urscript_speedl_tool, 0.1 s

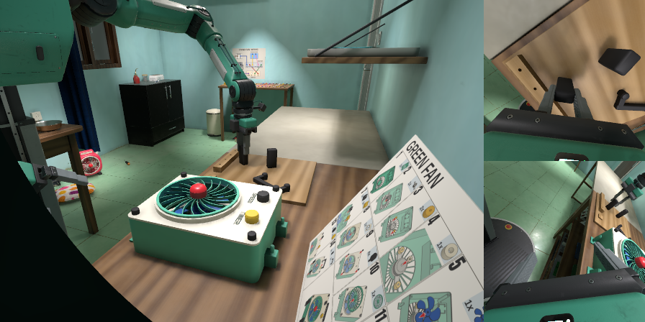R -398 290 523, 36 57 74, 79 -61 9, 110. L 2 324 924, 0 100 0, 49 0 -87, 33. Base. Camera 1153, 0 37 93, 100 1 0

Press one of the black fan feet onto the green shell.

speedl(in_tool([0.000, 0.000, 0.000, 0.00, 0.00, 0.00]), a=5) # right
rq_move(0) # right
speedl(in_tool([-0.006, -0.001, -0.088, 0.00, 0.00, 0.00]), a=5) # left
rq_move(254) # left
set_base([0.000, 0.000, 0.00])
